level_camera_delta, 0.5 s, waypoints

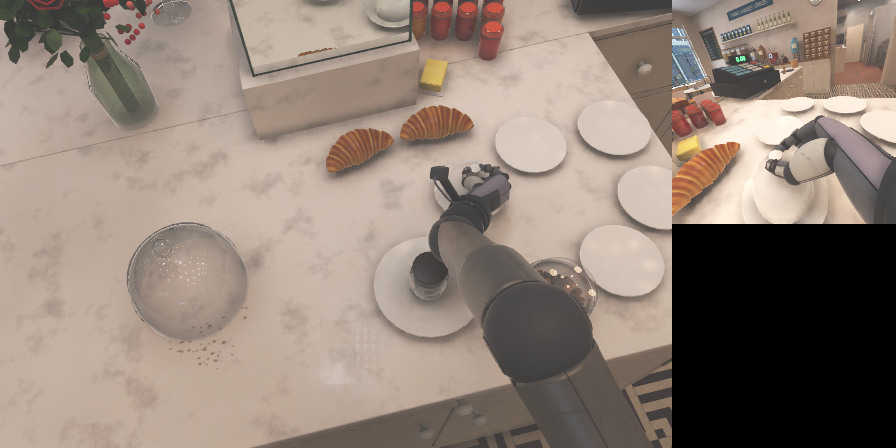R 171 769 523, -17 52 84, 98 0 20, 5, tips 13 27 104, 13 51 106, 6 38 53, -9 36 47. Camera 847, -8 87 49, 100 9 0

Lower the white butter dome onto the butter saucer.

R500499500500500500519t499486500i499515500m500498503r500499504
